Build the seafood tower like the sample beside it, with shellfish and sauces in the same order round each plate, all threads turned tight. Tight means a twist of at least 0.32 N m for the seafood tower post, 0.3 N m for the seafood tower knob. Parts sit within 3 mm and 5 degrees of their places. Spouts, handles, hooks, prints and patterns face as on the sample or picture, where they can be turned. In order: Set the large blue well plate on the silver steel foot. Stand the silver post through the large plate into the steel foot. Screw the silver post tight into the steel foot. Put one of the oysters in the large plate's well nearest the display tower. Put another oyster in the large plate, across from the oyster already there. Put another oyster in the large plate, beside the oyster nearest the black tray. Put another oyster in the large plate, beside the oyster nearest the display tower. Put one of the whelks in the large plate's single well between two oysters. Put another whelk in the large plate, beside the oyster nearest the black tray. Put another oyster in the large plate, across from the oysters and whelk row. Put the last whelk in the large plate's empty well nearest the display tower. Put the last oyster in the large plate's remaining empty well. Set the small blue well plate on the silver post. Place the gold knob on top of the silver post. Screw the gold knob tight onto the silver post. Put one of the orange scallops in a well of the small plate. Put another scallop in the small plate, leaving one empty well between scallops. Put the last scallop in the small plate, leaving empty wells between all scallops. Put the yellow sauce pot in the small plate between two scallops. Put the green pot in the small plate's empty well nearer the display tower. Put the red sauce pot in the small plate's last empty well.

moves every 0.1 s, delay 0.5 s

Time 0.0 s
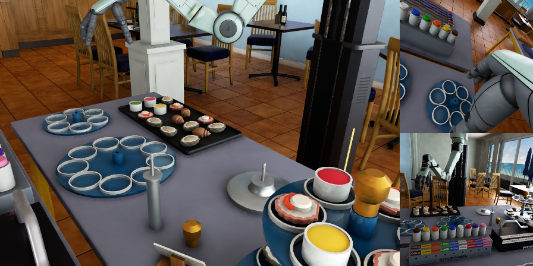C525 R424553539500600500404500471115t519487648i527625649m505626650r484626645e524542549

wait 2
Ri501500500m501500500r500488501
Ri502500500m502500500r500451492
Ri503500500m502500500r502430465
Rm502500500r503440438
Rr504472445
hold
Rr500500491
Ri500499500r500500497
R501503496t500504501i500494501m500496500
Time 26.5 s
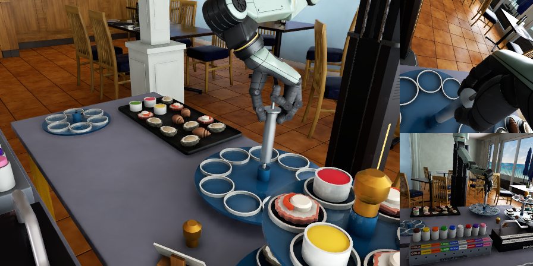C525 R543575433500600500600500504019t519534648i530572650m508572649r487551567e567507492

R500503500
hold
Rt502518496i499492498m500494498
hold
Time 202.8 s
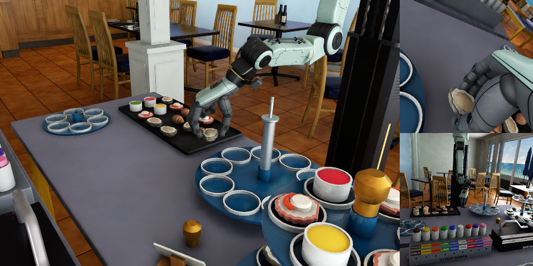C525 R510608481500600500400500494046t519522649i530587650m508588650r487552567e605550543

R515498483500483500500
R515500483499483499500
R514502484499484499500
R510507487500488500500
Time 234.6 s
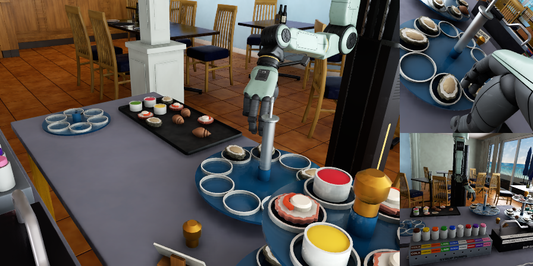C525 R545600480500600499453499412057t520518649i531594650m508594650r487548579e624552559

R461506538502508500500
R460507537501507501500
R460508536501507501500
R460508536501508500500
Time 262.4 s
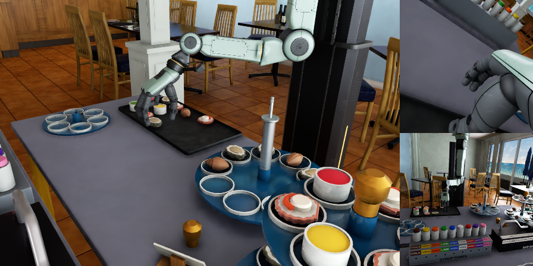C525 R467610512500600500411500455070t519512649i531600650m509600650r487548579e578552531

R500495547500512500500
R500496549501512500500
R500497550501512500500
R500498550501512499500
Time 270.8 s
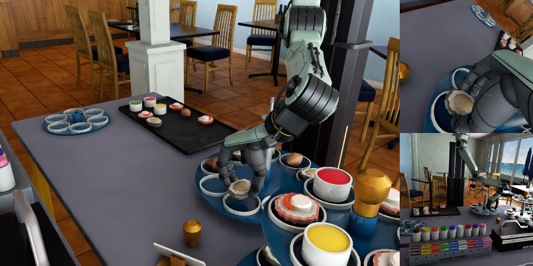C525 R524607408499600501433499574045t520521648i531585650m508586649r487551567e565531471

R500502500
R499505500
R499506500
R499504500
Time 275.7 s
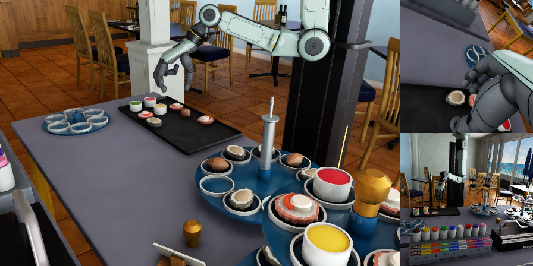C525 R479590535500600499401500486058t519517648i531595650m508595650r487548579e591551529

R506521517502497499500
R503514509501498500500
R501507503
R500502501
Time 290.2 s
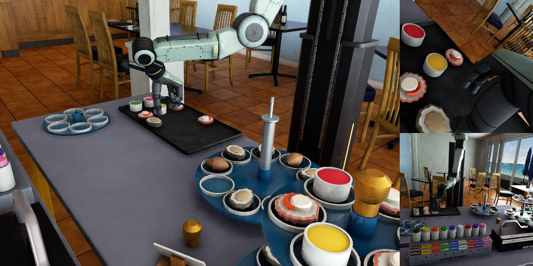C525 R470614544500600500557500582058t520518649i531594650m508595650r487548579e540541530

R486500492
R492505496
R496508498
hold
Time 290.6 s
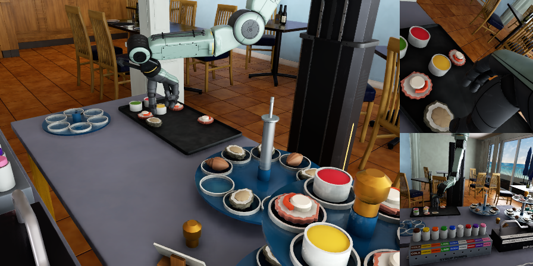C525 R467612542500600500556501583066t520514649i531599650m508599650r487548579e536539529

hold
R500500500
hold
R500501500t500502500i500498500m500498500
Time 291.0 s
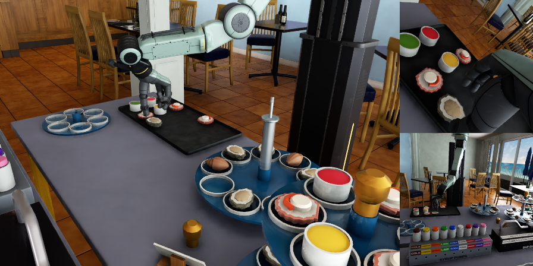C525 R460613539500600500556500583067t520513649i531599650m508599650r487548579e528534526

R500505500t500505500i500495500m500495500
R500510499t500505500m500495500
R500515499t500504500i500495500m500494500
R501517500t500504500i500495500m500494500
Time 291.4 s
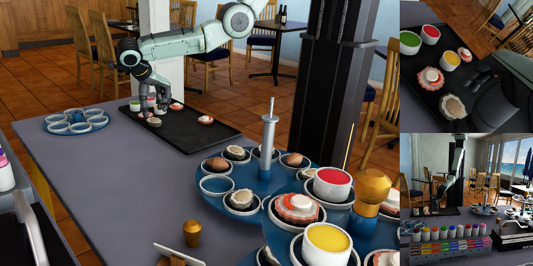C525 R460614538500600500556500583067t520513649i531599650m508599650r487548579e528533526

R501515500t500504500i500495500m500494500
R500510500t500504500i500494500m500494500
R500505500t500504500i500494500m500494500
Rt500504500i500499500m500494500
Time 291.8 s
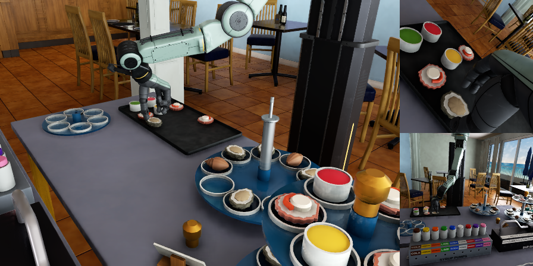C525 R460617538500600500556500583058t520517649i531595650m508595650r487548579e527533526

Rt500499500i500501500m500494500
Rm500498500
Rt500505499i499495499m500498499
Rt501510499i499493499m500496498r500501497
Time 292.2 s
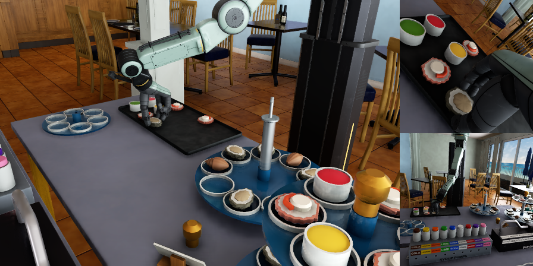C525 R460622538500600500556500583048t519521649i531589650m508587650r487548579e524530525

Rt501514498i499492499m500495498r500500496
Ri500494499
R501502500i500494499m500495498r500500497
Rr500500497
Rr500500497
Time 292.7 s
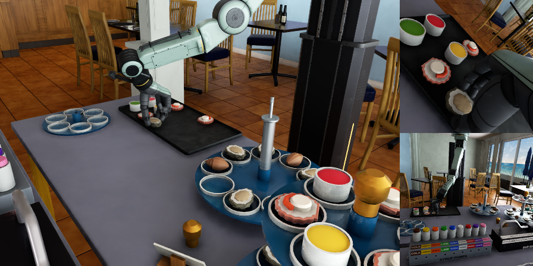C525 R460622538499600499556501583046t519521649i531588650m508583650r487548579e524531525

Rr500501497
R501501500r500501497
R501495500
R501488498r500501497
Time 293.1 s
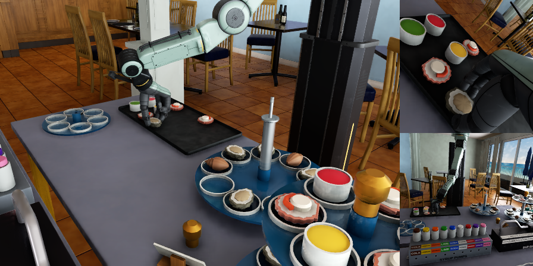C525 R460622538499600499556501583044t519522649i531587650m508583650r487548575e524531525

R501483488500497500500
R502482477500495500500
R503484465501492499500t502513498m500495499r499501499
R502486455501490500500
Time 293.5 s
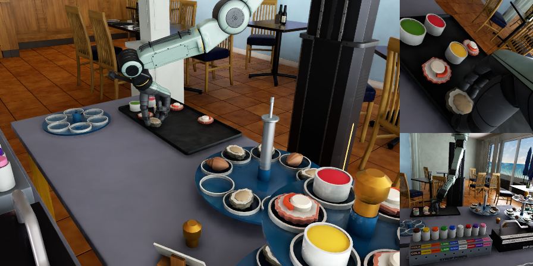C525 R460622538499600499556501583043t519522649i531587650m508583650r487550571e524531525

R501488449500489500500
R502490448499489499500
R503490448499489500500
R504490448500488500500
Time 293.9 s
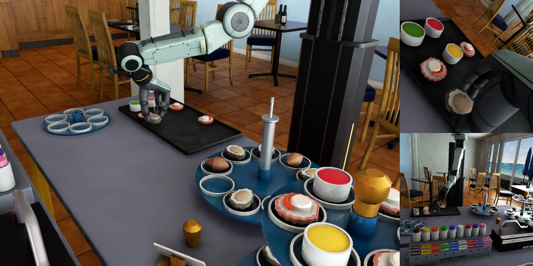C525 R460617535499600499554501584043t519522649i531587650m508583650r487550568e528533524

R506491448500488500500
R509492448499488500500
R514493450499488500500
R517493450499488500500
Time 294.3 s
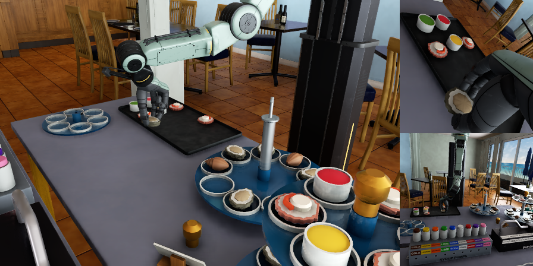C525 R461610511500600500538500593043t520522649i531587650m508583650r486551568e530533514

R520494452499488500500
R523495453500487500500
R527496455500487500500
R531497457499488499500
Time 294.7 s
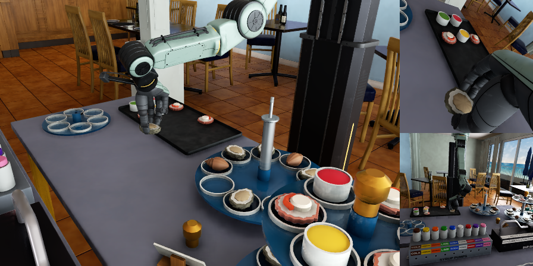C525 R464606488500600500520500598043t520522649i531587650m508583650r486551568e532530502

R534499460499488499500
R536500462500488500500
R537500463500488500500
R538500463499489500500
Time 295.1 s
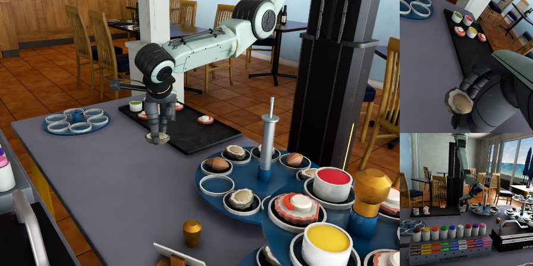C525 R473604466499600500501500600043t520522649i531587650m508583650r486551568e538529493

R537501464499489499500
R535502466499489499500
R530504471499491500500
R524508478500493500500
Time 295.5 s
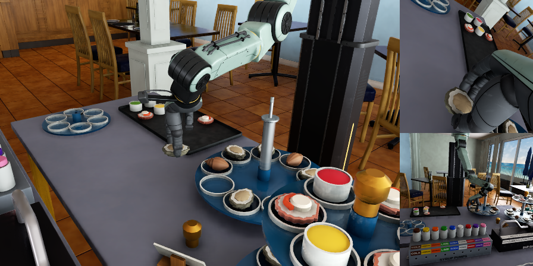C525 R488603448500600501482499598043t520522649i531587650m508583650r486551568e548530486

R514510487500495499500
R506509493
R502506498
hold
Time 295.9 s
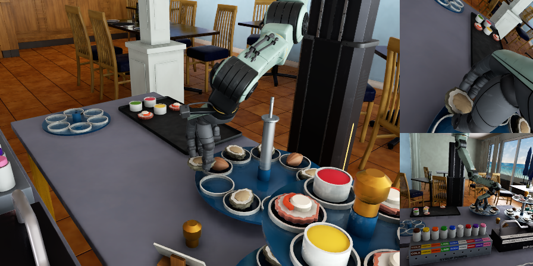C525 R504604431500600500465500594043t520522649i531587650m508583650r486551568e557529479

hold
hold
R500504500500499500500
R500507500
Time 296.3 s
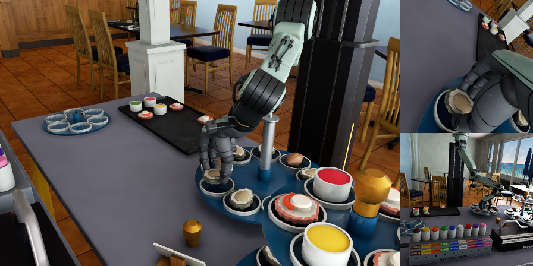C525 R511608424500600500458500591043t520522649i531587650m508583650r486551568e560526475

R500505500
hold
hold
R500500500t501509499i499495499m500496499
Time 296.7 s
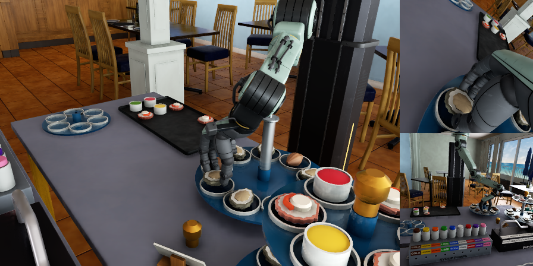C525 R512608424500600500458500591043t520522649i531587650m508583650r486551568e560526475

R500501501t500503500i500498500m500499500
R500501500t500499500i500501500m500501500
hold
Ri500501500m500501500
R500498500t500499500i500501500m500501500
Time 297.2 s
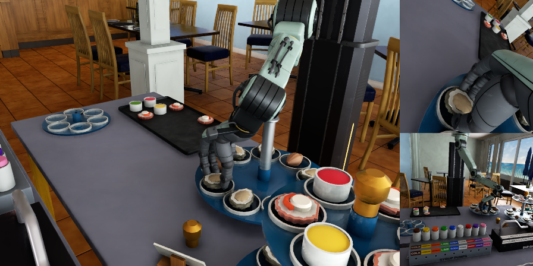C525 R512610424500600500457500590043t520522649i531587650m508583650r486551568e560526474

R500493501t500497500i500503500m500503500
R499487502t500495500i500506500m500508500r500499503
R495482505500499500500t500497500m500509500r501498507
R489480511500498500500t500499500i499503500r501497508
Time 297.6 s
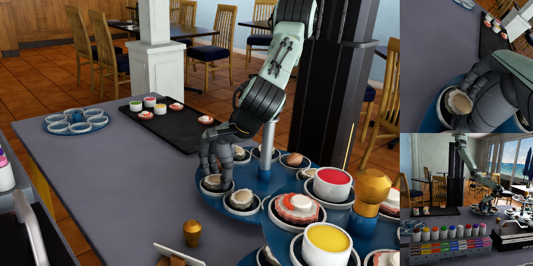C525 R512611424500600500457500590047t520520649i531588650m508584650r486551568e560526474

R479481521500496500500t500502500r501498508
R471483529500494500500
R466484534501493500500r500500503
R464485535501493501500
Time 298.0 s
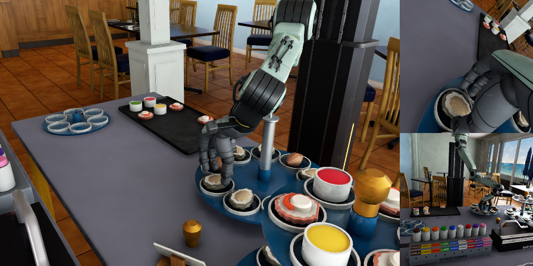C525 R511607425500600500457500590055t519517649i531593650m508589650r486551569e560527475

R463487535500492501500r500500501
R463487536500492500500
R464487536501493501500
R464487535501493501500
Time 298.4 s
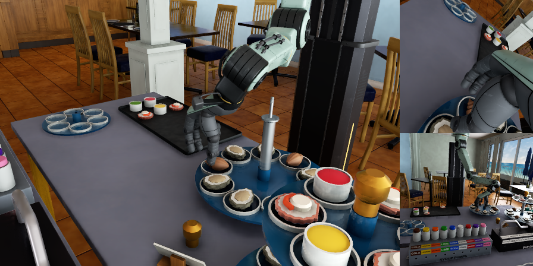C525 R501598435500600499450501587057t519518649i531594650m508594650r487548578e560534485

R463487535500493501500
R463488535500492501500
R464489536501492501500
R464488536501493501500
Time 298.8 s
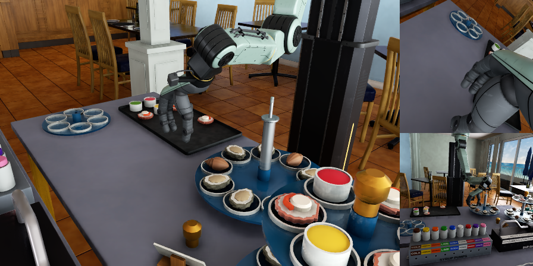C525 R485592451501600499440501580056t519518649i531594650m508594650r487548579e557539497

R464489535500493501500
R463490535500493501500
R463490535500493501500
R463490535500492501500
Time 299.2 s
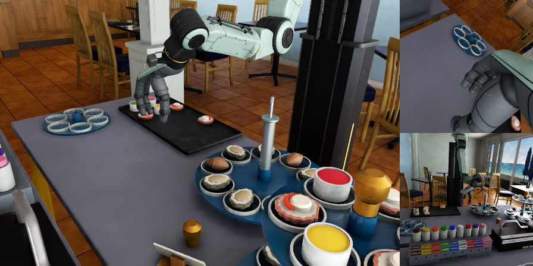C525 R468586467501600499431501573056t519518649i531594650m508594650r487548579e554542506

R463491535500492501500
R463492536500493501500
R463493536500493501500
R462493535500492501500
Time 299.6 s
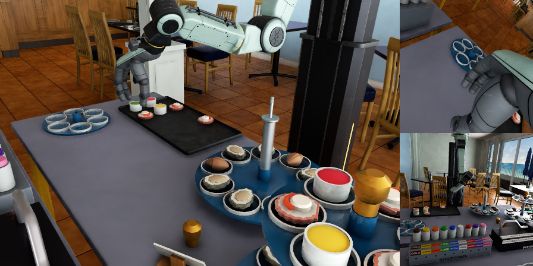C525 R452581483500600500423501564056t519518649i531594650m508594650r487548579e549542512

R462493535500492500500
R462493535500493501500
R462494536500493501500
R463495536500492501500
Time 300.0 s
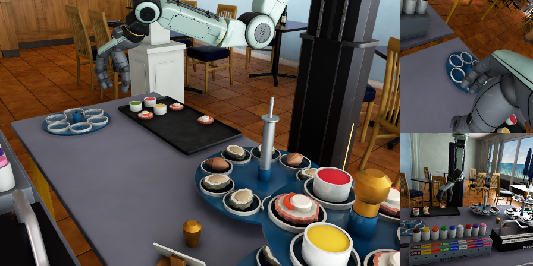C525 R435578499500600499416501555056t519518649i531594650m508594650r487548579e541540518

R463495535500492501500
R463495535500493501500
R462495535500493501500
R463495535500493501500
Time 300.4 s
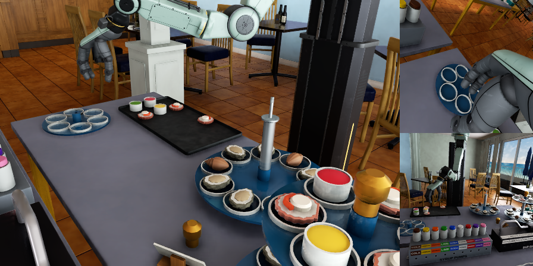C525 R418575515501600500410501544056t519518649i531594650m508594650r487548579e531535524

R466495531500493501500
R472496526499494501500
R480497519499496501500
R487498511500498501500
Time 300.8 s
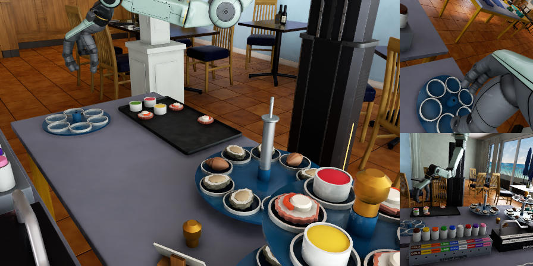C525 R402572531500600500406500533056t519519649i531594650m508594650r487548579e518527531

R494499504
hold
R500500499500500500500
hold
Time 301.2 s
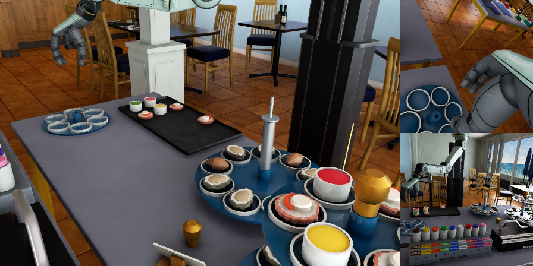C525 R388571545500600500403500524056t519519649i531594650m508594650r487548579e505513539

hold
hold
R500503499e500504500
R500508499e500509500
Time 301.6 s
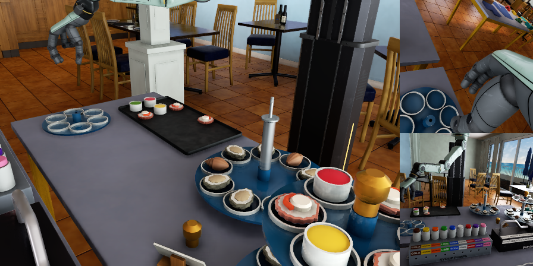C525 R385570547500600500403500522056t519519649i531594650m508594650r487548579e502509541

R500514500e500515500
R500520500e500520500
R500525500e500522500
R500528500e500521500
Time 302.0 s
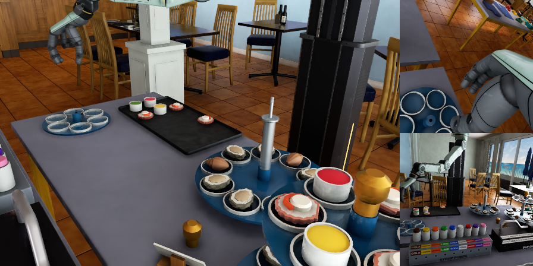C525 R385570547500600500402500522056t519519649i531594650m508594650r487548579e502509541

R500524500e500520500
R500520500e500520500
R500519500e500521500
R500520500e501522500
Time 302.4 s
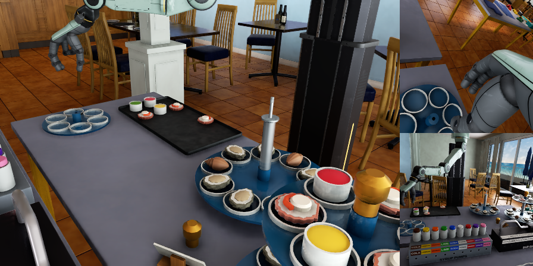C525 R385577547500600500403500522056t519519649i531594650m508594650r487548579e502515541

R500520500e501522500
R500522500e500521500
R500521500e500521500
R500520500e501522500
